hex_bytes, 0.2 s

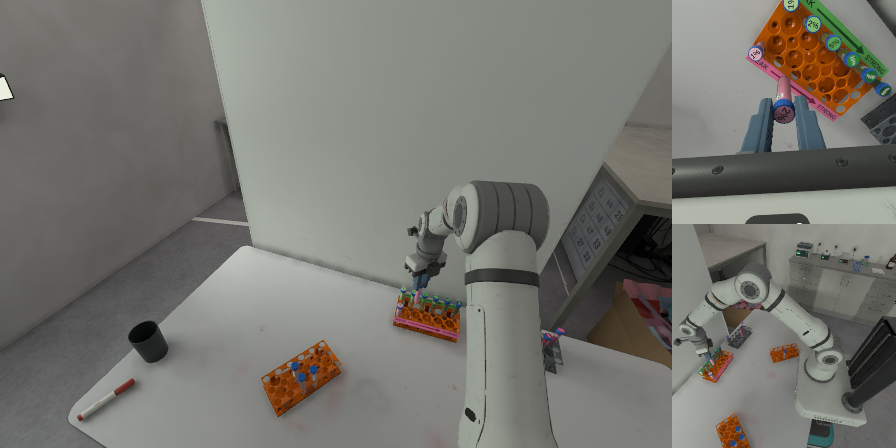R 259 660 618, 0 100 0, 92 0 40, 19. Base. Camera 872, 0 57 82, 100 0 0

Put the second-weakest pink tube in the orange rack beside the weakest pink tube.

8247CF86F7F57F77E3DE9800800800
